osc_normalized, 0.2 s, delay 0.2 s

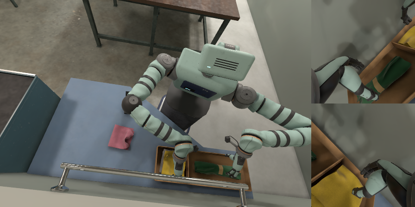R 580 45 86, 2 1 -100, 96 27 2, 41, tips 13 13 105, 17 66 106, 3 66 105. L 461 275 142, 0 0 -100, -96 -27 0, 74, tips 13 4 104, 18 -82 106, 4 -83 105. Base. Camera 658 -135 875, -44 -7 -90, -37 92 11

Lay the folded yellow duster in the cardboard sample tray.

[-0.017, -0.011, 0.020, 0.000, 0.000, 0.000, 0.00, 0.000, 0.000, 0.000, 0.000, 0.000, 0.000, 0.000, 0.000, 0.000, 0.000, 0.000, 0.000, 0.000, 0.000, 0.000, -0.84, 0.000, 0.000, 0.000, 0.000, 0.000, 0.000, 0.000, 0.000, 0.000, 0.000, 0.000, 0.000]
